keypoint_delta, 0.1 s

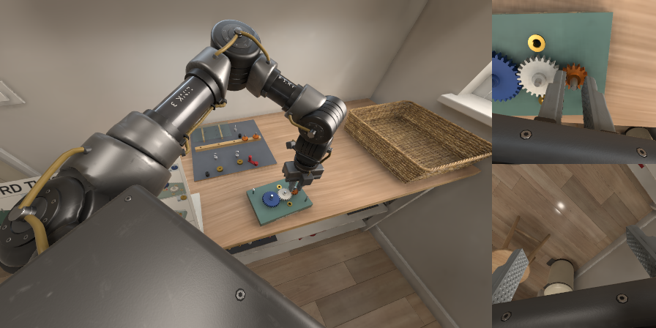R 476 319 29, 0 100 0, 29 0 96, 110. L 175 493 320, 0 100 0, 99 0 12, 19. Base. Head 33 49. Camera 1390, 0 75 66, 100 0 0

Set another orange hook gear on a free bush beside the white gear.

R500500500 L499492499500500500500500500 B500500500
